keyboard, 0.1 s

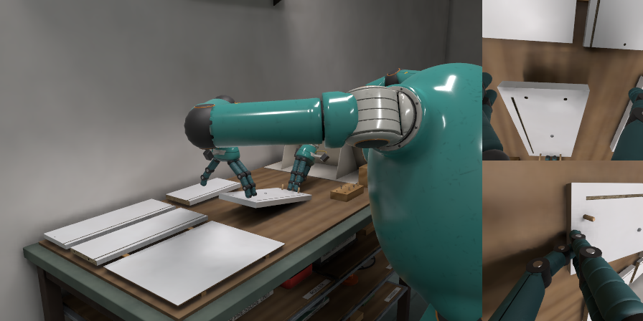R 178 444 1435, -36 84 -41, -52 -55 -66, 0, tips 0 16 141, 12 17 157, -12 19 157. L -52 377 1197, 0 100 -1, -76 0 65, 126, tips 0 92 135, 12 -91 135, -12 -90 136. Base. Camera 480, -1 24 97, 100 3 0

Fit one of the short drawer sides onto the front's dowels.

R> index 0 1 0 L> a24 f1 s12 e1
